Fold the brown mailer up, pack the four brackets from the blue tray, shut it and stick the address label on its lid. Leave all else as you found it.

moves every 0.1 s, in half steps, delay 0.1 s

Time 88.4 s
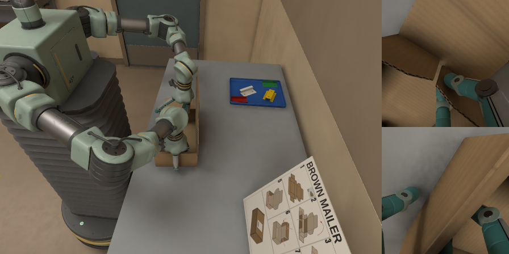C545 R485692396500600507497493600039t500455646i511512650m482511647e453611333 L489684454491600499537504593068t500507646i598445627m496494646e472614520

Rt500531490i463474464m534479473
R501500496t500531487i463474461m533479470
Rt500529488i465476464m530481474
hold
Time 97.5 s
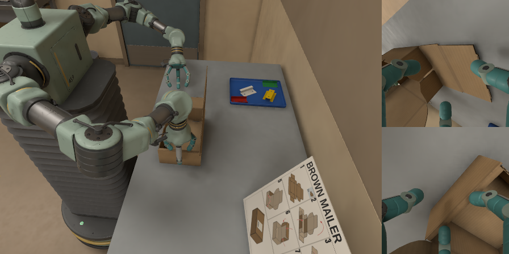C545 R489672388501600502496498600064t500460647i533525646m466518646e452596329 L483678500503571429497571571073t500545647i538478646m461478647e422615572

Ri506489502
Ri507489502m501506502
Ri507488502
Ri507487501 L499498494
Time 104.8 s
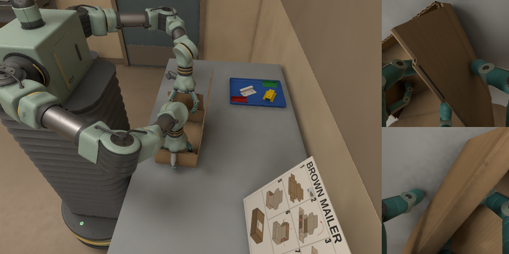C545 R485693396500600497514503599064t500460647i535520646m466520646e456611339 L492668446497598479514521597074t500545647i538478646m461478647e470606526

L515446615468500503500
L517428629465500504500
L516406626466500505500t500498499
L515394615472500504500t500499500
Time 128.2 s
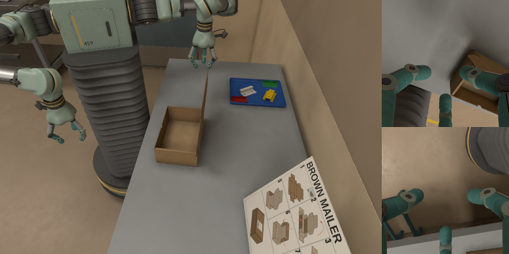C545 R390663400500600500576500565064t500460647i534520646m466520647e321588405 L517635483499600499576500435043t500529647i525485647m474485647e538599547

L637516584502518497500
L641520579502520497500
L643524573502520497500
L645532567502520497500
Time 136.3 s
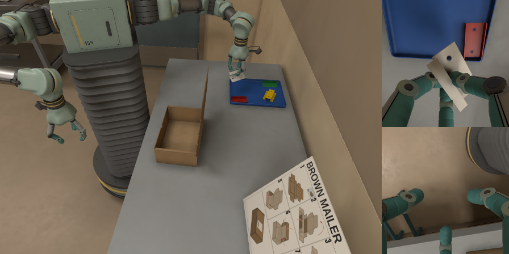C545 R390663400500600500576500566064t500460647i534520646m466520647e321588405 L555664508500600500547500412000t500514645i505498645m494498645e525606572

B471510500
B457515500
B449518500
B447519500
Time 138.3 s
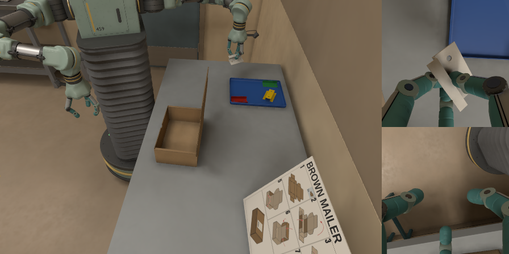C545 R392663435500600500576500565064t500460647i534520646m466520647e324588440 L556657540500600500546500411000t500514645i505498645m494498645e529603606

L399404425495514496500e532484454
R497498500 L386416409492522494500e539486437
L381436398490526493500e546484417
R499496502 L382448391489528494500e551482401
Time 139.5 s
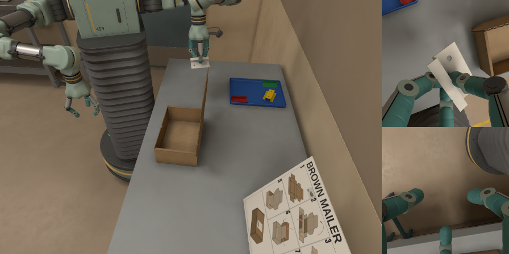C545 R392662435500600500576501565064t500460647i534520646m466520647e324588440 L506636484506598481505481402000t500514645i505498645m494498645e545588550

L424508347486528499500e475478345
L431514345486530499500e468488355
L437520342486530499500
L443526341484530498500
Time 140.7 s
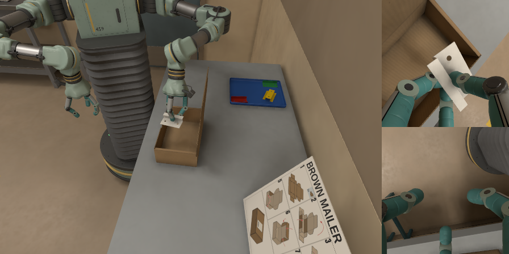C545 R392663435500600500576500565064t500460647i534520646m466520647e324587440 L483659414492592461463461416000t500514645i505498645m494498645e525599497

L503548485
hold
hold
hold
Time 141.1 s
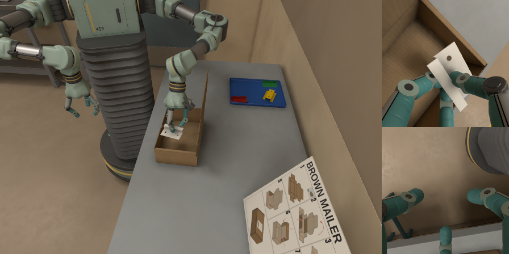C545 R392662435500600500576500565064t500460647i534520646m466520647e324587440 L484666412491591460461460417000t500514645i505498645m494498645e524603497

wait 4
L500498503
hold
hold
L500530500
L498564496
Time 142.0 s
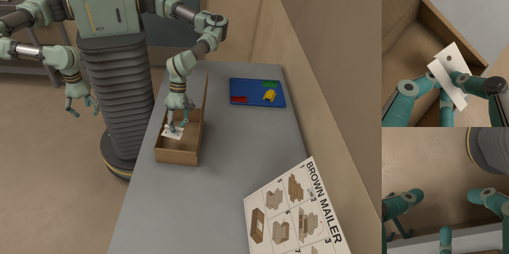C545 R392662435500600500576500565064t500460647i534520646m466520647e324587440 L484666412491591460461460417000t500514645i505498645m494498645e524604497

L498588493
L499590492
L499580492
L498570493
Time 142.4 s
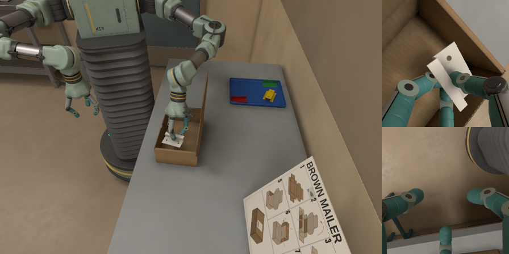C545 R392663435500600500576500565064t500460647i534520646m466520647e324587440 L484680411491591460462460417000t500514645i505498645m494498645e521612495

L496558495
L496550495
L498540496
L500532497
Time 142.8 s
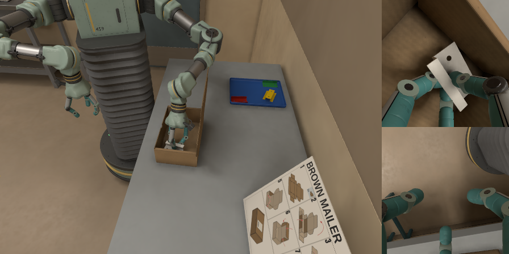C545 R392662435500600500576500565064t500460647i534520646m466520647e324587440 L484690409491591460462460417000t500514645i505498645m494498645e519618494

L498518499
hold
L499500502
hold
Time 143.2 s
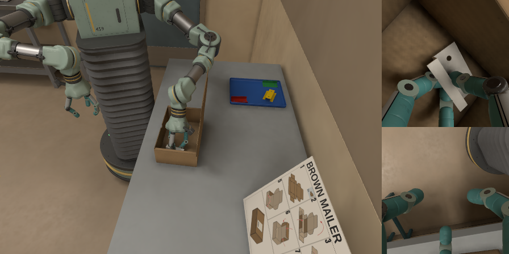C545 R392662435500600500576500565064t500460647i534520646m466520647e324587440 L484693409491591460461460417000t500514645i505498645m494498645e518620494

hold
Lt500491495i486507490m514506491
Lt500500499i499499497m501499497
Lt500511501i514490501m486491501
Lt500514502i519488502m481488502
Lt500513502i518489503m482489503
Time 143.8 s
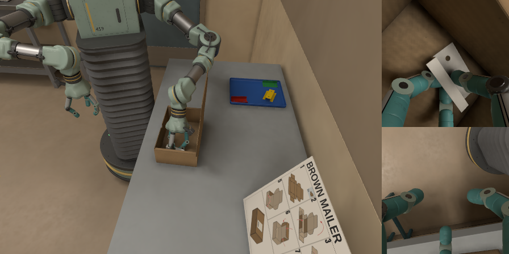C545 R392662435500600500576500565064t500460647i534520646m466520647e324587440 L484693409491591460462460417019t500523646i514492645m487493644e518620494

Lt500506501i515491502m485490503
Li511493501m487491503
Li508494501m487491503
L498504506i506496501m488491504
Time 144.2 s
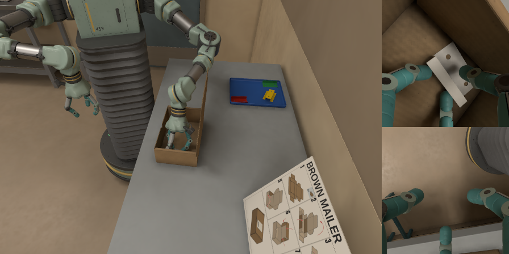C545 R392662435500600500576500565064t500460647i534520646m466520647e324587440 L484692408492591459461459417040t500529647i527485646m479489644e518619494

L498504509m488490504
L499502512i502498501m488490504
L501500513m488490504
Li499499501m488489504
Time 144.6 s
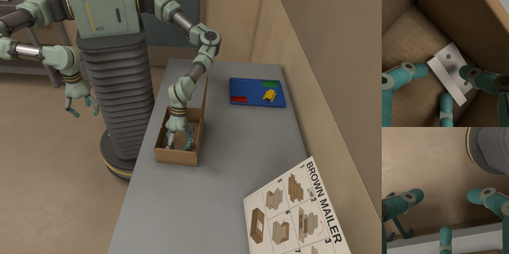C545 R392663435500600500576500565064t500460647i534520646m466520647e324587440 L484692409491591459462459417044t500529647i530483647m475488645e519619494

Li496502500
L498504509m490490504
Li496503500m491490504
Li498502500
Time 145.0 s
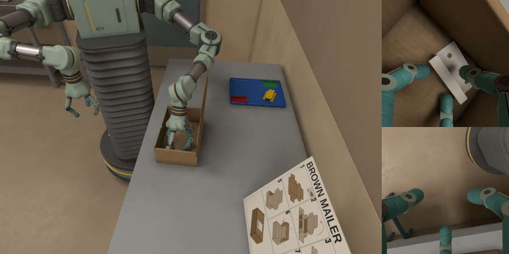C545 R392662435500600500576500565064t500460647i534520646m466520647e324587440 L484691409491591459462459417043t500529647i526485647m474487646e519619495

Lm492489503
hold
Lm492489503
L497504508t500503499i503498499m489487502
L497492510t500510500i509495500m482483501
L498474513m480482501
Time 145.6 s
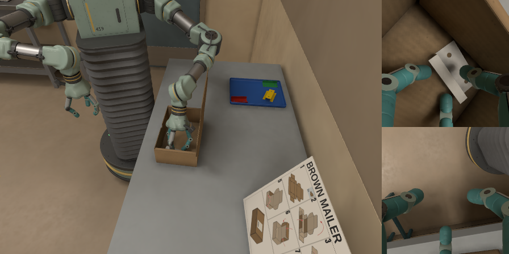C545 R392662435500600500576500565064t500460647i534520646m466520647e324587440 L484691409491591459462459417050t500533647i528484647m471483647e519618495

L501446516t500506500m482484500e515462503
L500418517
L501382516m502503499
L500366517m510510500
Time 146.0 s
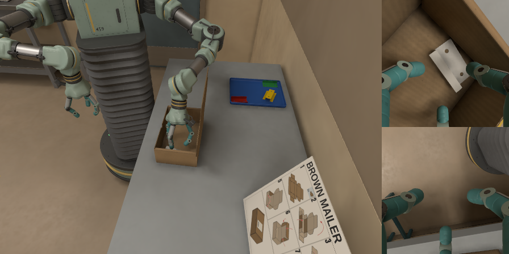C545 R392663435500600500576500565064t500460647i534520646m466520647e324587440 L484680412492591460462460417072t500539647i534481647m455469647e523611496

L500370520503494500500m511511500
L500384527503486500500
L502394554506476499500
L509394586507470500500
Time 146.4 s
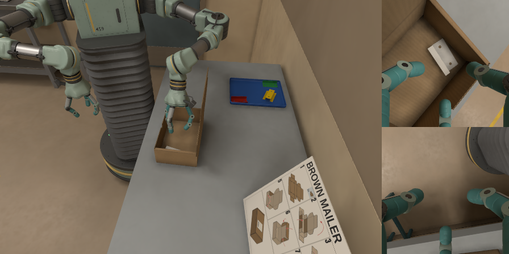C545 R392662435500600500576500565064t500460647i534520646m466520647e324587440 L485661416494592460467461414062t500539647i534481647m466480647e526599499

L518400617507464500500m501501499
L525412638507462500500
L535428648507462500500
L546440650509462502500
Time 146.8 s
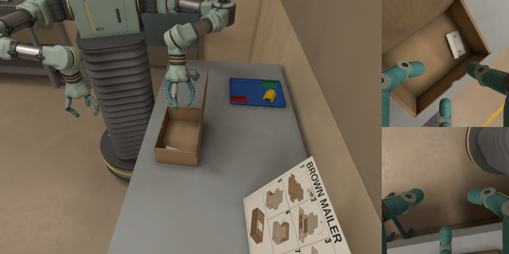C545 R392662435500600500576500565064t500460647i534520646m466520647e324587440 L489646436502593463485463408061t500539647i534481647m467481646e534590511

L557452649509462502500
L565460647509462502500
L578468644509462502500
L586472640510462503500
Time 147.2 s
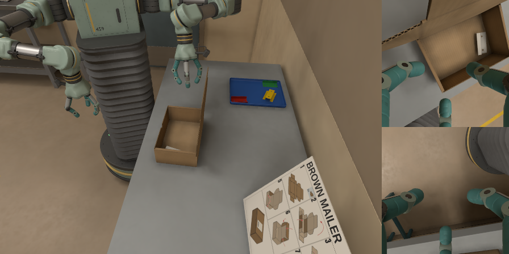C545 R392662435500600500576500565064t500460647i534520646m466520647e324588440 L499639459508594467505467406061t500539647i534481647m467481646e542587531

L598478634510462503500
L605484627509462504500
L616490615508460503500
L624494609508462503500
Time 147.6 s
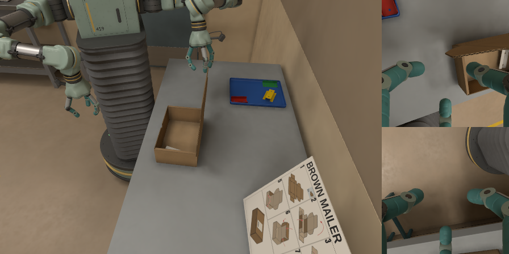C545 R392662435500600500576500565064t500460647i534520646m466520647e324588440 L517636480512596474526472408061t500539647i534481647m467481646e545590555

L633498596508462503500
L639502588508462503500
L644510574508462503500
L649514565508462503500
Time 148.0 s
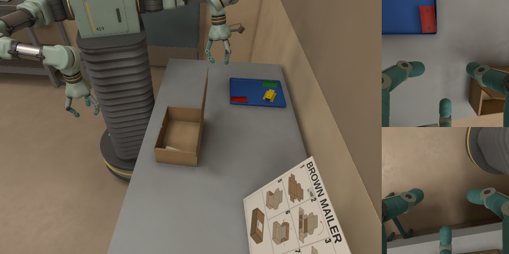C545 R392662435500600500576500565064t500460647i534520646m466520647e324588440 L539637495515597481546476414061t500539647i534481647m467481646e543594574

L652520553505462504500
L657526543505462504500
L658532532505462504500
L658540522505462504500
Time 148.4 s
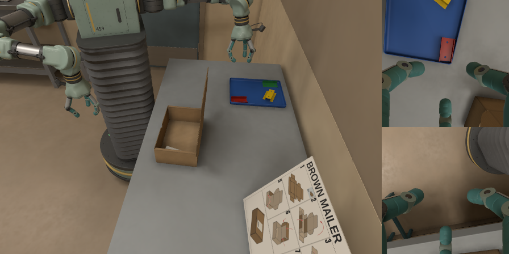C545 R392662435500600500576500565064t500460647i534520646m466520647e324588440 L565641502515598487564480425061t500539647i534481647m467481646e542595578

L654550509505462504500
L648560502503462502500
L631574494502464504500
Re502500501 L609584491502466504500e512500399
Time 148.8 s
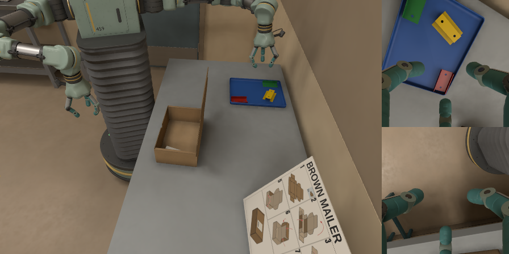C545 R392662435500600500576501565064t500460647i534520646m466520647e324588440 L589651503513599493578485440061t500539647i534481647m467481646e544594568

L574580490502472501500e510504416
L543564492501478498500e506506438
L518538496e503508462
Le503506480
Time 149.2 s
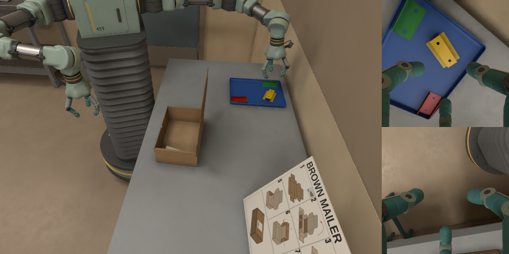C545 R393663435500600500576500565064t500460647i534520646m466520647e324588440 L600663502513599496586487451061t500539647i534481647m467481646e545595558

L498502499
hold
hold
hold
hold
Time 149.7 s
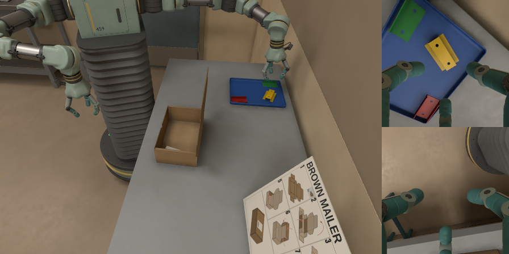C545 R392662435500600500576500565064t500460647i534520646m466520647e324588440 L600664502513599496586486452061t500539647i534481647m467481646e545596557

hold
L494494501
hold
hold
hold
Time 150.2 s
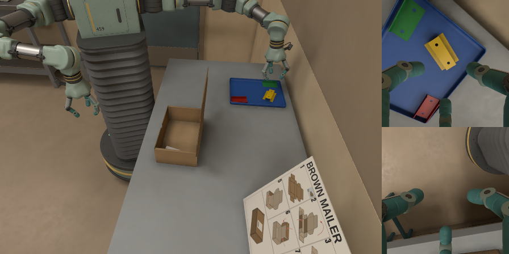C545 R392662435500600500576500565064t500460647i534520646m466520647e324588440 L599664502514599496586486452061t500539647i534481647m467481646e545595557

L499530504500498503500
L502562507501498506500
L504586508501496508500
L505586506501498508500
L504578505501498506500
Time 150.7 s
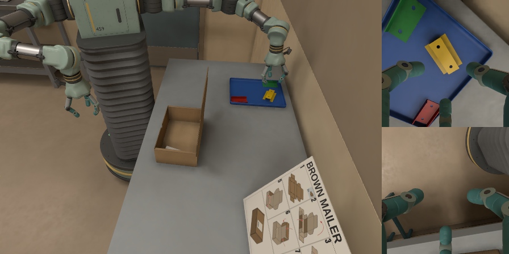C545 R392662435500600500576500565064t500460647i534520646m466520647e324588440 L600674502510599496587489453061t500539647i534481647m467481646e545599552

L501566506500498503500
L499556504
L498546503
L496540502500500500500
